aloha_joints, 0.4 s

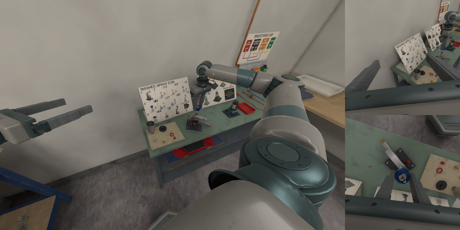R joints 71 79 -71 102 -93 92 -151, 506 -553 190, -1 0 -100, 11 99 0, 39. L joints 46 25 -18 132 -115 77 12, 582 36 435, 50 -82 -28, -84 -53 6, 128. Torso joints 745. Camera 121 -52 688, 58 -44 -68, -60 -80 0
[0.803, 0.433, -0.314, 2.301, -2.008, 1.345, 0.207, 1.00, 1.241, 1.373, -1.236, 1.784, -1.625, 1.599, -2.631, 0.31, 0.745]

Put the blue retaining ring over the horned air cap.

[0.803, 0.433, -0.314, 2.302, -2.008, 1.345, 0.207, 1.00, 1.220, 1.373, -1.245, 1.784, -1.636, 1.570, -2.630, 0.23, 0.745]
